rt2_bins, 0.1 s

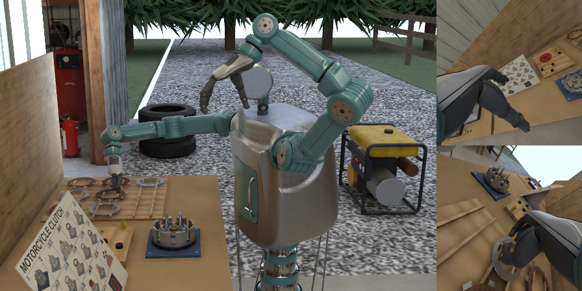R 541 -260 73, 2 6 -100, 14 99 7, 10, tips 18 30 106, 18 65 107, 6 43 74. L 325 306 496, 0 0 -100, -100 0 0, 96, tips 15 12 123, 21 -106 124, 4 -106 125. Base. Camera 777 1563 776, -31 -91 -28, -95 33 0

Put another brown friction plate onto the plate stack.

0 132 113 125 129 129 130 229 128 128 128 128 128 128 128 128 128 128 128 128 128 128 128 0 128 128 128 128 128 128 128 128 128 128 128 128
